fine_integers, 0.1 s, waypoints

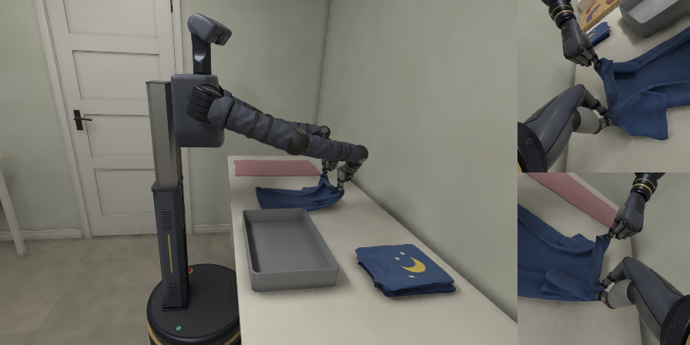R 659 -64 106, -6 2 -100, 19 98 1, 0, tips 14 36 125, 17 51 126, 6 45 63, -10 43 56, -22 42 51. L 658 123 106, -6 -1 -100, -20 98 0, 0, tips 14 -38 126, 17 -52 126, 7 -45 63, -10 -43 56, -22 -42 51. Base. Camera 135 -1159 592, 12 93 -35, 99 -12 4
65942,-6432,10644,-2934,-30696,-181,0,1430,3559,12535,1666,5113,12554,634,4473,6284,-1027,4320,5592,-2191,4182,5096,65790,12261,10555,3116,-30696,80,0,1424,-3775,12561,1690,-5222,12589,660,-4518,6280,-1000,-4319,5576,-2203,-4230,5064,0,0,0

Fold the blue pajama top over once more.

67192,-6387,9092,-3072,-30824,-139,0,1873,7002,10985,2359,1883,10759,635,4453,6306,-1077,4359,5540,-2108,4074,5203,66953,12309,8980,3273,-30758,16,0,1876,-7228,10960,2343,-1925,10790,662,-4516,6289,-991,-4272,5587,-2166,-4237,5069,-7,2,6
